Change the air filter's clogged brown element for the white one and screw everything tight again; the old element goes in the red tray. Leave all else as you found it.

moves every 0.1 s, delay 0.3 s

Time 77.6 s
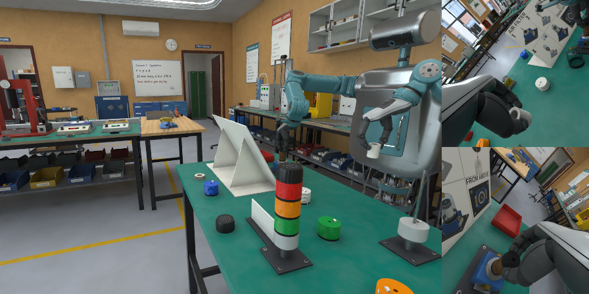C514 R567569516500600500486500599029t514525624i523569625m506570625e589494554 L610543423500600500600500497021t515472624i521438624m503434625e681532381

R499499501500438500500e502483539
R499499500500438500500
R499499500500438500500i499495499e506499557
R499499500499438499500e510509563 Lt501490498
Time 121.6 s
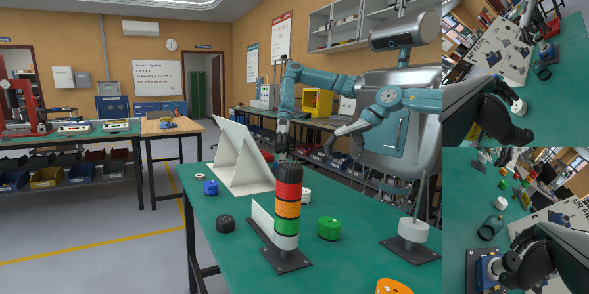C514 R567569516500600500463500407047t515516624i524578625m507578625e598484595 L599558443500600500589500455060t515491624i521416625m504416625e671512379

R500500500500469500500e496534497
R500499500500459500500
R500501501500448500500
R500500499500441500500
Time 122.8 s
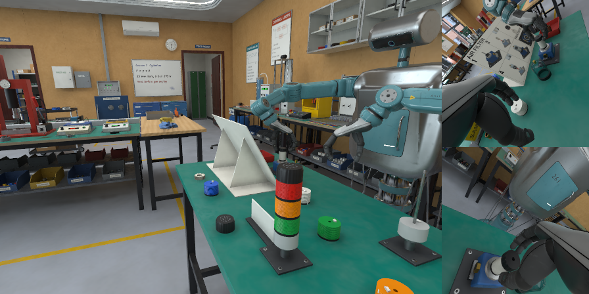C514 R568570516501600498600499510047t515516624i524578625m507578625e588507559 L599558443500600500589500455060t515491624i521416625m504416625e671513379

R498499501501483501500t500503500
Rt500508498i499498499m500500499
R499500500t501513497i499495498m499496498
hold
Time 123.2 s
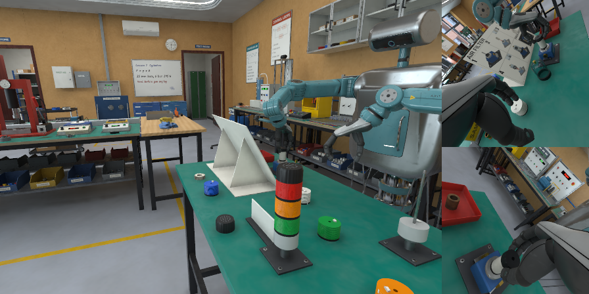C514 R568569516501600500571500570032t516523624i524570626m507570625e589504552 L599558443500600500589500455060t515491624i521416625m504416625e671513379

R500500500500512501500t501513498i499493499m500494499
R500500500500535501500
R500500500500553500500e498506520
R500500500500561500500t501512497
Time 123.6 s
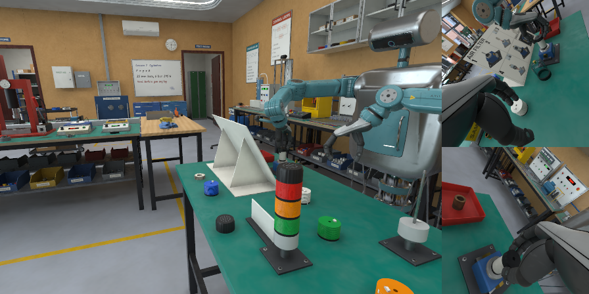C514 R567570516500600500571500570030t515525624i524570625m506570624e589504552 L599558443500600500589500455060t515491624i521416625m504416625e671513379

R500500500500562500500e498502544
R500500500500562500500
R500500500500562500500e506498558
R500500500499562500500
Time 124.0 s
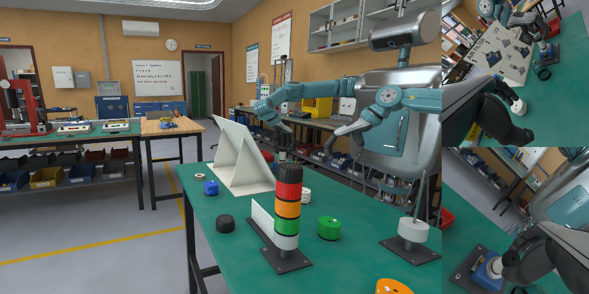C514 R567570516499600500600501502030t515525624i524570625m507570625e588507565 L599558443500600500589500455060t515491624i521416625m504416625e671513379

R500500500499561500500e514492557
R499501500499559500500
R499500499499554500500e516485539
R500500499499544500500
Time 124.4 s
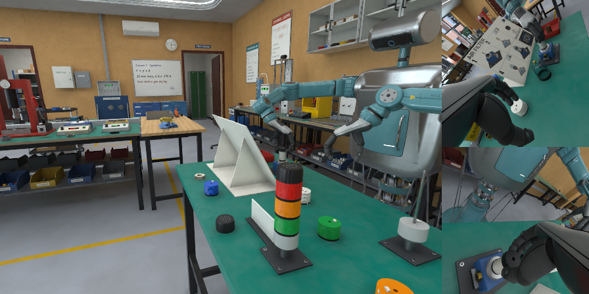C514 R567570517499600501564501423030t515525624i523570625m507569625e593505589 L599558443500600500589500455060t515491624i521416625m504416625e671513379

R499500499499535500500e507478512
R499501499499531500500
R499501500500530500500e503483502
R500500500500530499500e503498505
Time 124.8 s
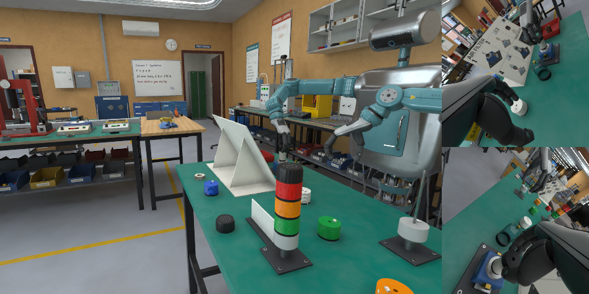C514 R567570517499600501498501400030t515525624i523569625m507569625e598498600 L600558443500600500589500455060t515491624i521416625m504416625e671513379

R500501499500530499500e502511506
R499501499500531500500e501518505
R499500500500532500500
R499501500500539500500
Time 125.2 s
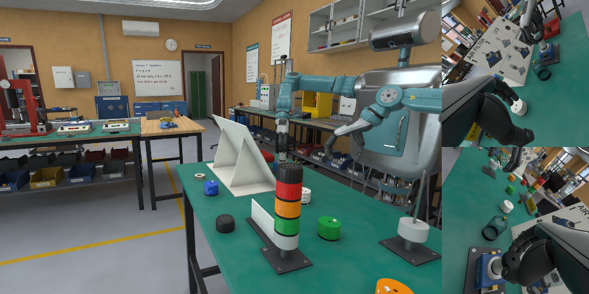C514 R568570517500600501457501410030t515524624i523569625m507569625e600496602 L599558443500600500589500455060t515491624i521416625m504416625e671513379

R499501499500547501500
R499500499500554501500e484509467
R499500500500559500500
R499501500500562500500e482507447
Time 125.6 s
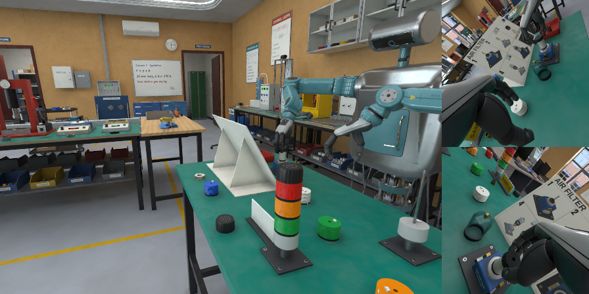C514 R568570516501600501418501443030t514524624i523569625m507569625e598501599 L599558443500600500589500455060t515491624i521416625m504416625e671513379

R499500500501563500500
R499501499501563500500e490505444
R499501499501562500500t503514497i500495499e495489444
R500501500501562500500e499474446
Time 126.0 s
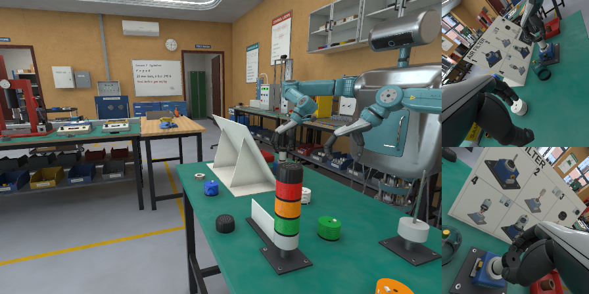C514 R568570516500600499403501523030t514524624i523569625m507569625e590505580 L600558443500600500589500455060t515491624i521416625m504416625e671513379

R500501500501562499500e503470450
R499500500501547499500e504478464
R499500500501524500500
R500500500500507500500
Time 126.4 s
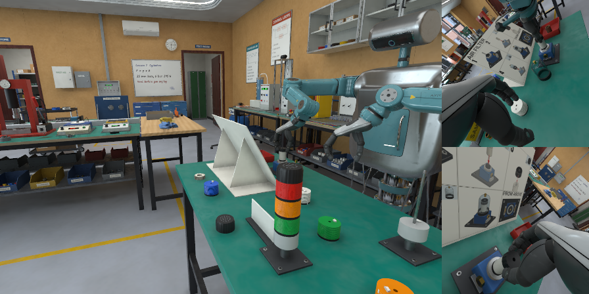C514 R568570516500600499457500590029t514524624i524569625m507569625e588497558 L599558443500600500589500455060t515491624i521416625m504416625e671512379

hold
hold
Rt503510498i499497499m499497499
R499500500t501503500i500499500m500499500
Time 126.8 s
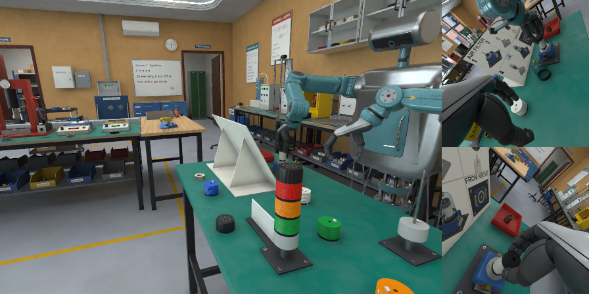C514 R567570516499600500488500599030t514524624i524569625m507569625e589495554 L599558443500600500589500455060t515491624i521416625m504416625e671513379

Rt500499500i500501500m500501500
Rt500498500i500501500m501501500
Rt500498500i500502500m500502500
Rt500498500i500503500m500503500
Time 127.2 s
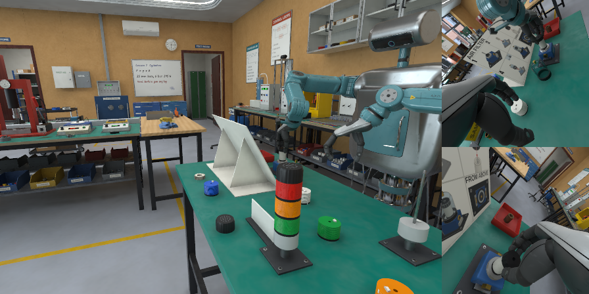C514 R567570516500600500488500599032t514523624i524570625m507570625e589495554 L599558443500600500589500455060t515491624i521416625m504416625e671513379

Rt500497500i500504500m500504500
hold
Rt501498500i500502500
hold
R500500500500494500500t501497500i500503500m500502500
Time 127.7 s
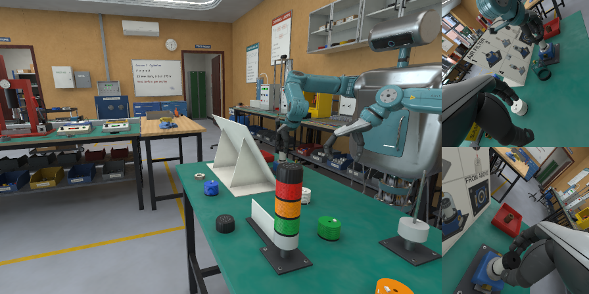C514 R567570516500600500488500599040t514520624i524574625m507575625e589495554 L599558443500600500589500455060t515491624i521416625m504416625e671513379

R500500500500473500500t500496500i500504500m500504500
R500500500500452500500e500484521
R500500500500441500500t500498500
R500500500500439500500e502482536
R500500500500439500500
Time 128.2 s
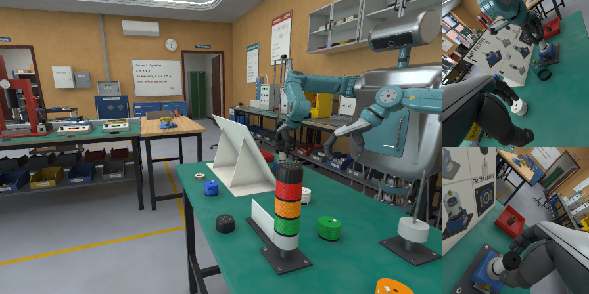C514 R567570516500600500463500593046t515517624i524577625m507577625e589492558 L599558443500600500589500455060t515491624i521416625m504416625e671513379

R501500500500439500500e505498554
R501500500499439499500e509511563
R500500501499440499500
R499498501499442500500
